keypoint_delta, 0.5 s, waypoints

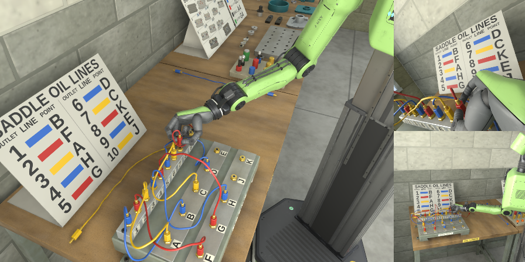R -38 590 621, -30 49 -82, -95 -7 30, 2, tips 18 34 106, 19 57 107, 7 45 62, -10 44 55. Base. Camera 706, 2 65 76, 100 -3 0

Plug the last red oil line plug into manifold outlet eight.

R499507498498509507507510504t500510495i502490495m500500500r500500501 B500500500
